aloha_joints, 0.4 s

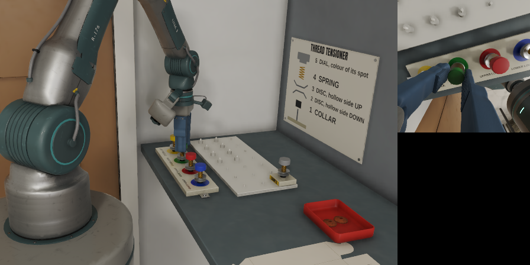R joints 8 30 113 0 38 -106, 522 -71 62, -1 0 -100, -99 -14 1, 28. Torso joints 124. Base. Camera -550 -507 517, 89 32 -33, 34 -94 2
[0.141, 0.516, 1.966, -0.008, 0.662, -1.850, 0.31, 0.124, 0.000, 0.000, 0.000]

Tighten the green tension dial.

[0.116, 0.519, 1.962, -0.008, 0.659, -0.869, 0.00, 0.124, 0.000, 0.000, 0.000]
